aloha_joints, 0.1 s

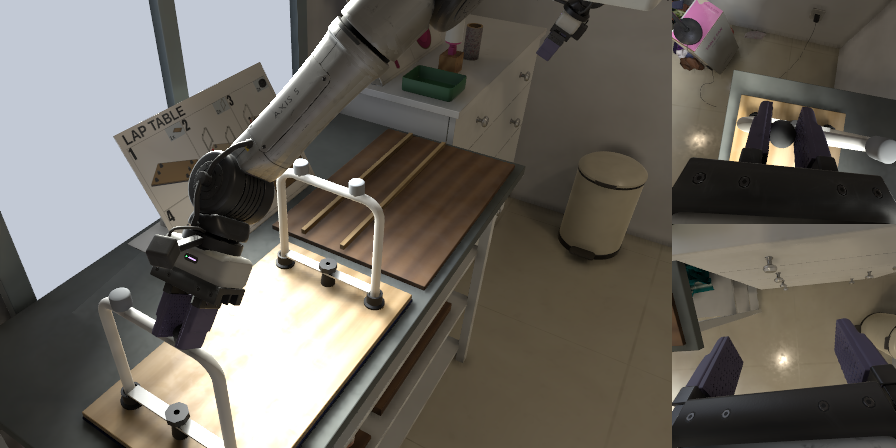R joints -56 41 14 137 -152 55 15, 201 -378 217, 42 6 -91, 14 -99 0, 94. L joints 16 91 -74 59 63 -30 -78, 183 918 264, -5 65 -76, 100 8 0, 25. Torso joints 542. Base. Camera -226 1188 760, 46 -65 -60, -81 -58 1
[0.275, 1.583, -1.295, 1.031, 1.093, -0.523, -1.362, 0.26, -0.969, 0.708, 0.240, 2.383, -2.654, 0.965, 0.260, 1.00, 0.542, 0.000, 0.000, 0.000]

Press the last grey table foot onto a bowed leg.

[0.277, 1.584, -1.292, 1.030, 1.097, -0.525, -1.370, 0.51, -0.965, 0.706, 0.236, 2.382, -2.657, 0.966, 0.260, 1.00, 0.542, 0.000, 0.000, 0.000]
